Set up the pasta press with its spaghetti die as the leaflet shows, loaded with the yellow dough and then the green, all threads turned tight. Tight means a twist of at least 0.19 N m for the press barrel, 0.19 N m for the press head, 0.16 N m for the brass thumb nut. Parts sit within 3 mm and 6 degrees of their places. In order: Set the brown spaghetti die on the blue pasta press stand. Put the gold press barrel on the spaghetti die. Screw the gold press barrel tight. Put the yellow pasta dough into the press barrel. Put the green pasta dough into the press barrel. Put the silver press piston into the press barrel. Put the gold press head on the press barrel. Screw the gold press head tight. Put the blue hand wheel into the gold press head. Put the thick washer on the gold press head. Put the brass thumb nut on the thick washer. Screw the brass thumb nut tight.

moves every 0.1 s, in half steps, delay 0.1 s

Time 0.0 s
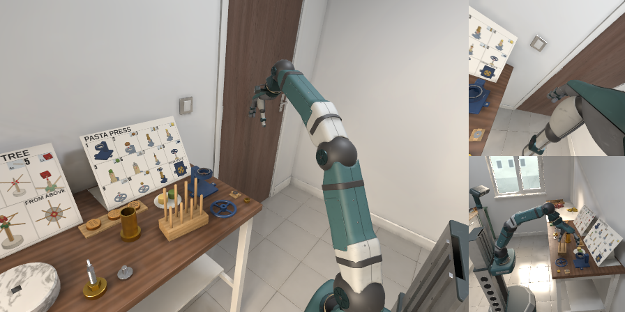C527 R529580496500600500465500594096t515488623i521606624m504606625e570567395

hold
R500498500
R500492500e500492500
R500482500e500482500
R500474500e500472500
R500468500e500466500
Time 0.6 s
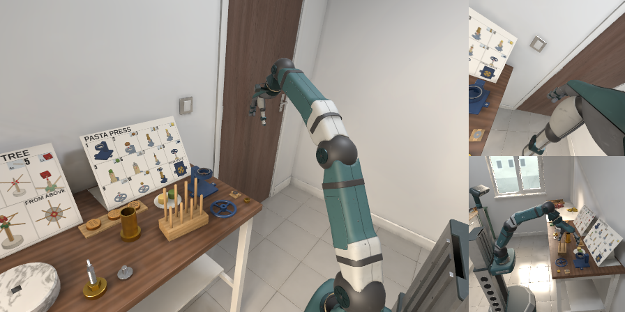C527 R529578496500600500465500594096t515488623i521606624m504606625e570566395

R500460500e500460500
R500452500e499460504
R500446500e496464509
R500450500e497462507
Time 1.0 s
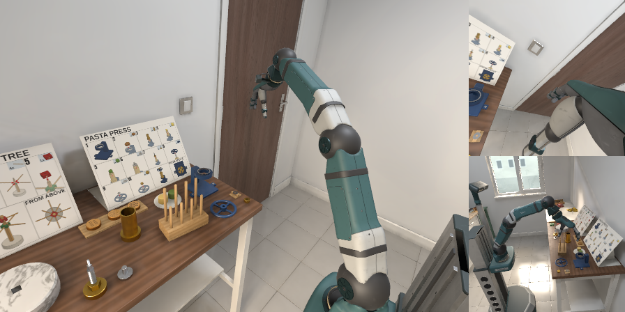C527 R529569495500600500465500594096t515488623i521606624m504606625e570558396

R500458500e500458500
R500460500e502456498
R500458500e500456500
R500456500e500456500
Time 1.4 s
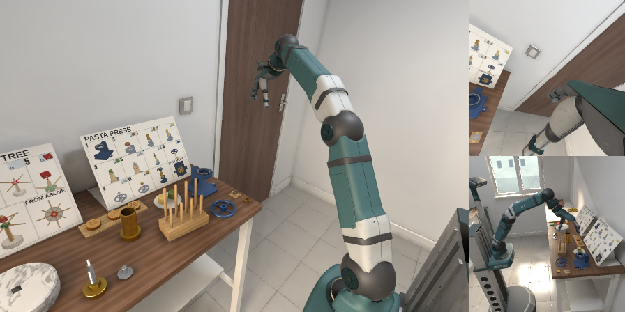C527 R529560495500600500465500594096t515488623i521606624m504606625e570550397

R500456500e500458500
R500458500e500456500
R500456500e500456500
R500454500e500458502
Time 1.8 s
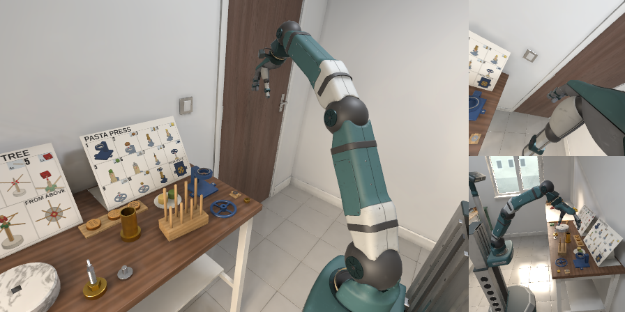C527 R529550496500600500465500594096t515488623i521606624m504606625e570540397

R500456500e500458500
R500460500e502456498
R500460500e502456498
R500456500e500458500
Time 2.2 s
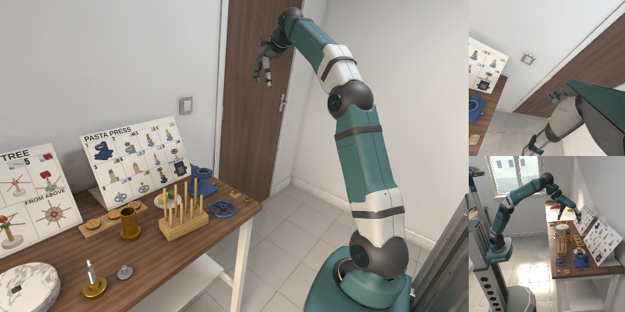C527 R529541496500600500465500594096t515488623i521606624m504606625e570531397

R500458500e500456500
R500456500e500456500
R500456500e500458500
R500458500e500456500
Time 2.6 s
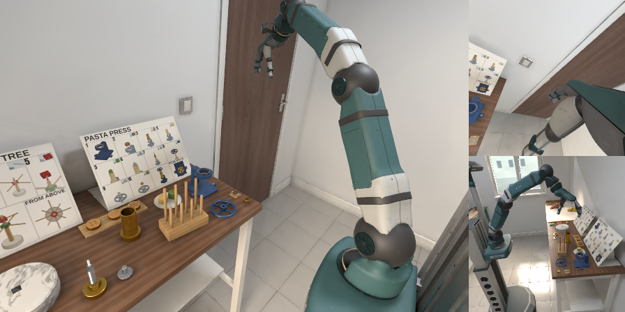C527 R529532496500600500465500594096t515488623i521606624m504606625e570522397

R500456500e500458500
R500458500e502456498
R500458500e500456500
R500456500e500456500
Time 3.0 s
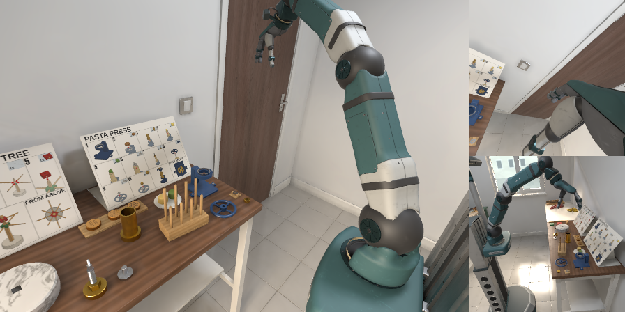C527 R529523496500600500465500594096t515488623i521606624m504606625e570513397

R500456500e500456500
R500458500e500456498
R500456500e500456500
R500456500e500456500
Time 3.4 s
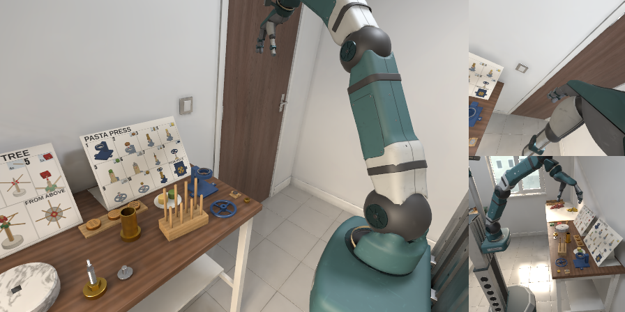C527 R529514496500600500465500594096t515488623i521606624m504606625e570504397

R500462500e501454496
R500470500e504450491
R500476500e503462493
R500486500e502480498
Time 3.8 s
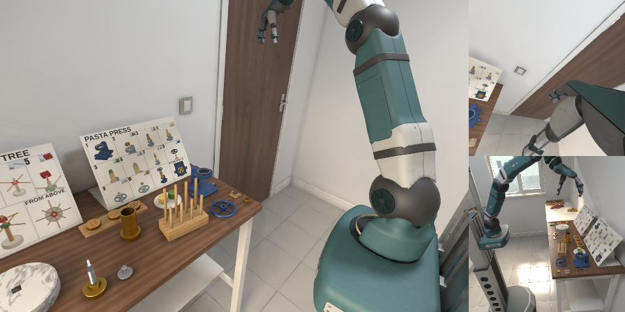C527 R529506496500600500465500594096t515488623i521606624m504606625e570494396

R500494500
hold
hold
hold
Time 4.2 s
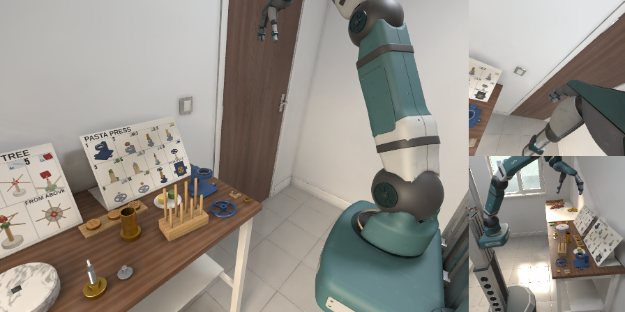C527 R529504496500600500465500594096t515488623i521606624m504606625e571492395

hold
B502500501
B511500508
B526500519
B540501530
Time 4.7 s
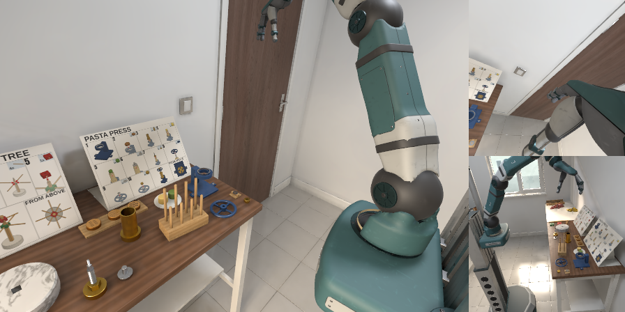C527 R527504496499600500465500593096t515488623i521606624m504606625e569492396

R489504505 B548502536
B547502535
B537501526
B522500514
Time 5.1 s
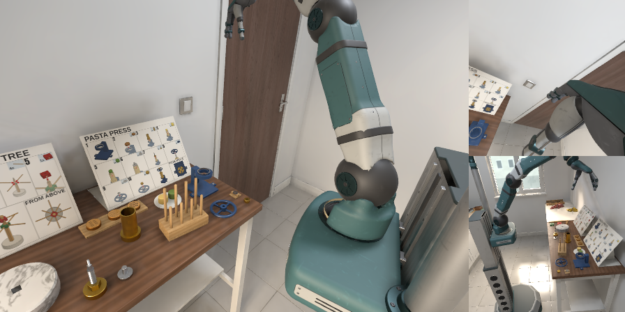C527 R495505498500600500456500590096t515488623i521606624m504606625e549492403

R508496498
hold
hold
hold
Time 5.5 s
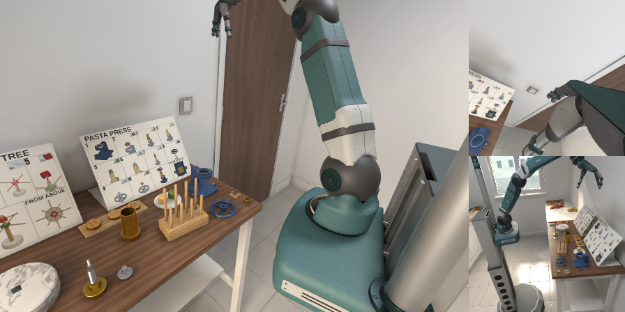C527 R488504499500600500454500589096t515488623i521606624m504606625e542492405

R496502501
hold
hold
hold
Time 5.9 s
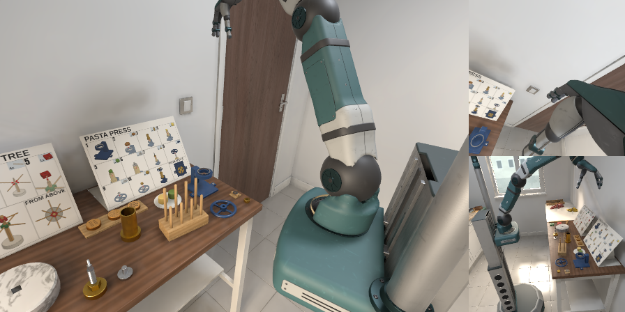C527 R488504499500600500454500589096t515488623i521606624m504606625e543492404

hold
R488524490500500502500t500501500i500499500m500499500
R475548481499498504500
R463568469499498504500
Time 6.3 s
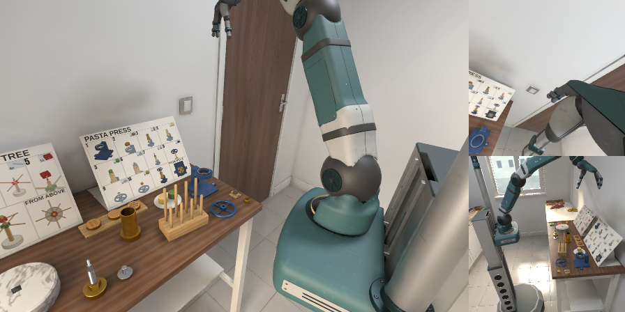C527 R487506498499600500453500589096t515488623i521605624m504606625e543490403

R453582465497498507500
R449592462497498507500
R449592462497498507500
R451590462497496507500
